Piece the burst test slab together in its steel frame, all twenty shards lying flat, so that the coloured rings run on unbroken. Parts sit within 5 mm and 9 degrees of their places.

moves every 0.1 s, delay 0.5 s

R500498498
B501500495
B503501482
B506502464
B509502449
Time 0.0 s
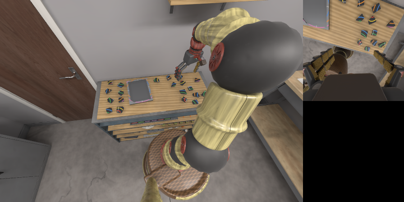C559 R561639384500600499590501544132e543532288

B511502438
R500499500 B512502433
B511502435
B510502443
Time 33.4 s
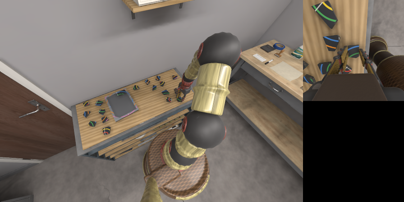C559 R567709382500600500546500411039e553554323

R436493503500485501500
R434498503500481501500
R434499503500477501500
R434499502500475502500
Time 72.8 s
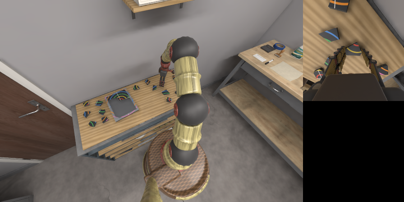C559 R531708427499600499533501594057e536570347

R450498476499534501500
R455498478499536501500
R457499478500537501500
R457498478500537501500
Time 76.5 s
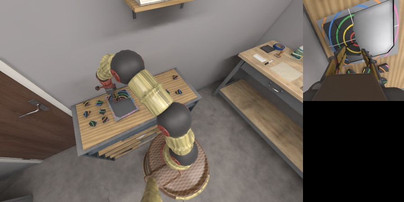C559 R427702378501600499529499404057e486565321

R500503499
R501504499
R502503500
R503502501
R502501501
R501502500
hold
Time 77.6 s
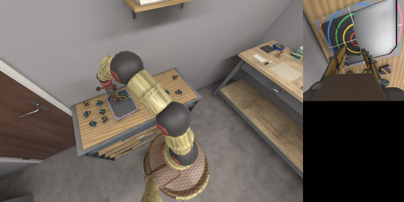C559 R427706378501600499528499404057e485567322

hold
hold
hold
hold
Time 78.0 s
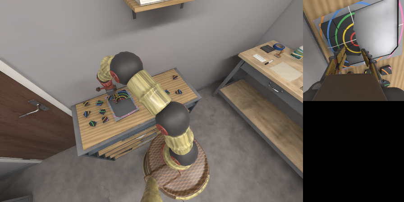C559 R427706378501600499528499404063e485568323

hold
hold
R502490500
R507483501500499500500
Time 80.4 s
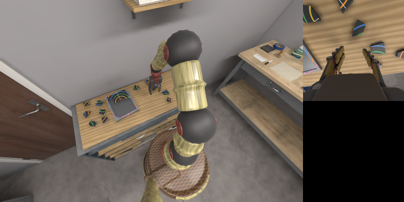C559 R521701398498600499590502543066e530554327

R505504501
hold
hold
R499498498
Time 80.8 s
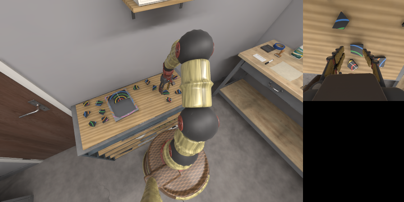C559 R535703401499600499583502556066e538556331

hold
hold
R499499499
R498498498
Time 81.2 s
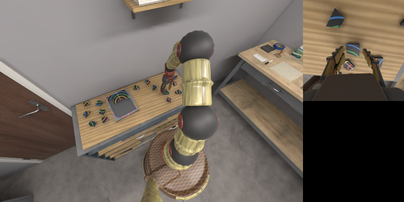C559 R537705401500600499583501556066e539557332

R498498498
hold
hold
R500503499
R501507498501501500500
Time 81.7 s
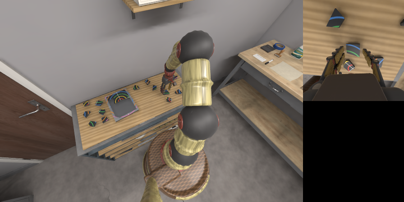C559 R536705401500600499583501556066e538557331

R501509498
R500507499500500500481
hold
R500501499
hold
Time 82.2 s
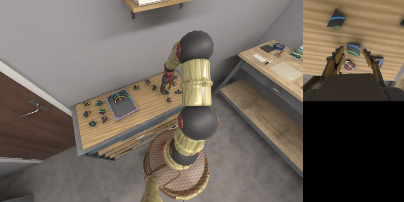C559 R536706401500600499583501556066e538557332

R500499498
hold
hold
R499498499501500500493
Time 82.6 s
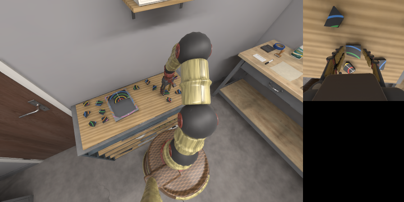C559 R536709401500600499583501556063e538559333

R499498499501500500504
R500498498500500500500
hold
R500499499
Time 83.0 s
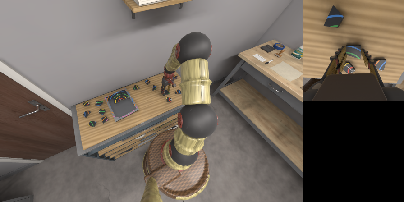C559 R536709401500600499583501556052e538559334

hold
hold
hold
R500488499
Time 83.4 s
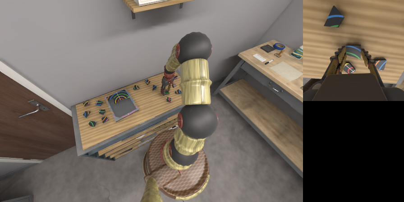C559 R536709401500600500583500556052e538559333

R496478498
R478474494500497500500
R457478489500493500500
R442486485500486500500
R435494484500479500500
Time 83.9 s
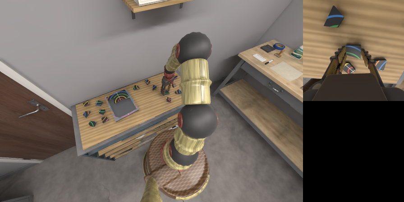C559 R536708401500600499583501556052e538558333

R433498484500474501500
R434499485500471501500
R435498485500470501500
R434499484499470501500
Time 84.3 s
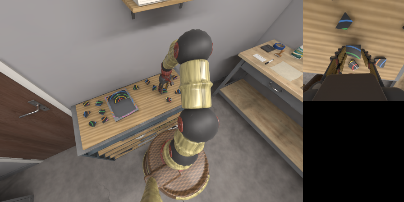C559 R524700398500600500579500562052e531553326

R434499484499470501500
R434499484499470502500
R434498485500469502500
R435498484500469501500
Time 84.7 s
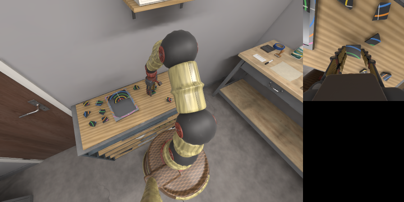C559 R494699391501600500545499589052e519553323

R435499484500470501500
R434499485500471502500
R435499485499473502500
R437499486499476501500
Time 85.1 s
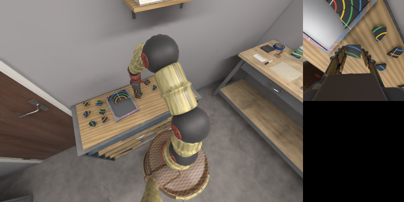C559 R466699385501600499503501600052e506556322

R444500487500483501500
R453502489500490501500
R469504492500495502500
R483505496
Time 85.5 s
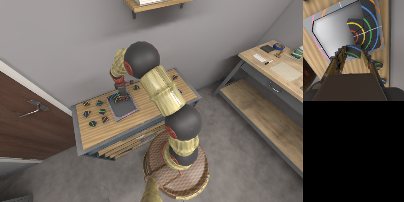C559 R439699379501600499462501593052e493560320

R494503499
hold
hold
hold
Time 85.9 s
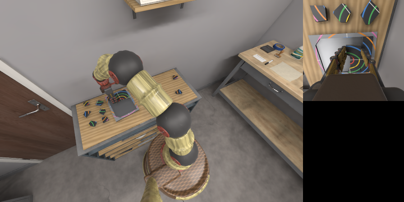C559 R420700374501600499447502585052e482566320

hold
hold
R503498500
hold
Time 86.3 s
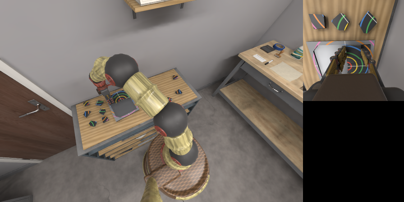C559 R417702374500600499447501584052e481568320

R503498500
hold
hold
hold
hold
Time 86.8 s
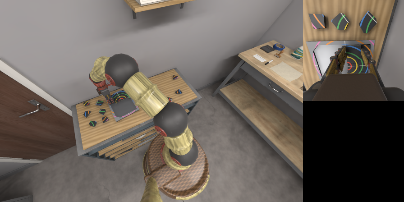C559 R418702374500600499446501584052e481568320

hold
R501499499500500499500
R501501500
R501503500
R502504500
R503504500
R504503501
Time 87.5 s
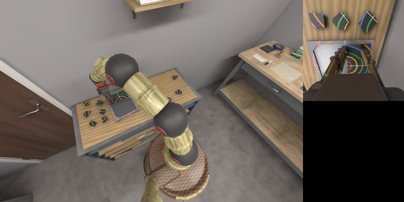C559 R418702374500600499447501584052e481568320

R504502501
R502501500
hold
R501499500501500500510
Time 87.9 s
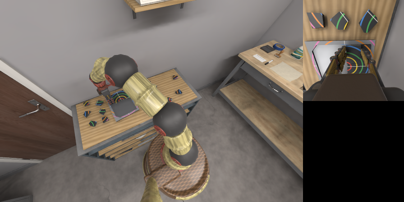C559 R418704374501600499447501584052e480569321

R502498500500500500505
R502498499
hold
hold
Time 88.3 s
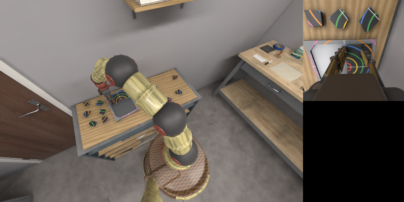C559 R418706375501600499447501584052e480570321

hold
hold
hold
R503490501
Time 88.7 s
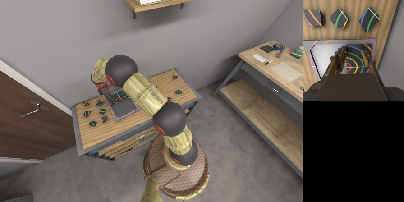C559 R418706375501600499447501584060e480570321

R507483505
R521484517501502500500
R537492529500503500504
R547497538500505501500
R551499542500507500500
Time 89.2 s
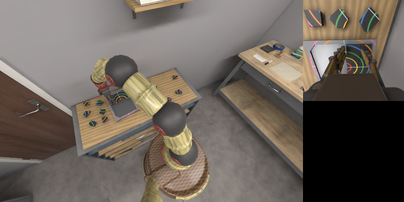C559 R418706375501600499447502584057e481569321

R551499541500509500500
R550498541501509500500
R550498540501508500500
R549499540501508500500
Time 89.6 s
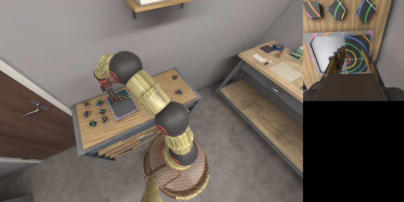C559 R429701384501600499449501586057e488566326

R544501535500506499500
R536503529500504499500
R523506519
R512507509
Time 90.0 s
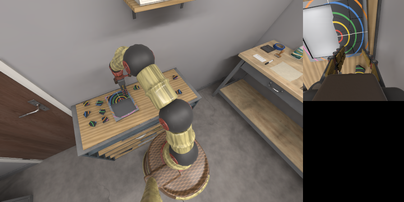C559 R449701401500600499460501592061e498567333

R505503503
R502500500
R501499499501500500500
hold
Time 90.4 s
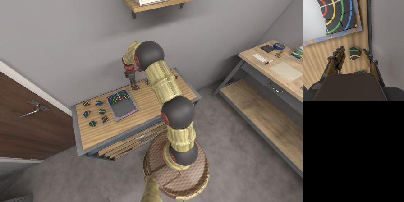C559 R466703415500600498467502595061e504570340

R501498499
R501499499
R501502499
R501507499500499500500
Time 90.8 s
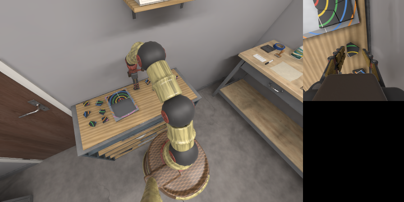C559 R467705416500600499467501594061e505571341

R501508499
R501507499500499500482
R501503499
R501501499
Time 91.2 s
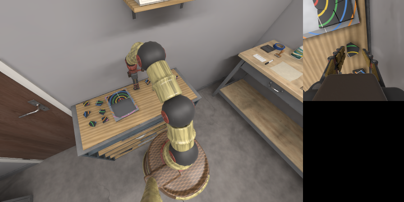C559 R467705416500600499467500595061e504571341

hold
hold
hold
hold
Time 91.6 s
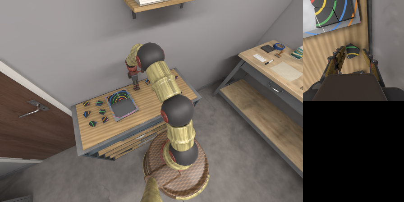C559 R467709416500600499466501594058e504573342

R501498500500500500494
hold
hold
hold
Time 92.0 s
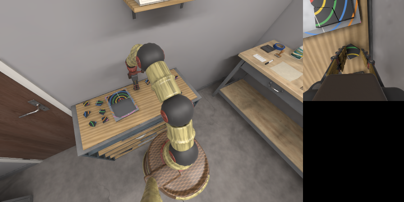C559 R467709416500600499466501594049e504573343

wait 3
R502488499
R501479497500502500500
R498476491500512500500
R496481484500523500500
R495487483500532500500
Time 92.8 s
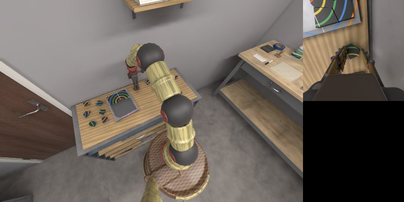C559 R467709416500600499466501594049e504573343

R495493483499536500500
R496497485499538500500
R496497486500539501500
R497496487500539501500
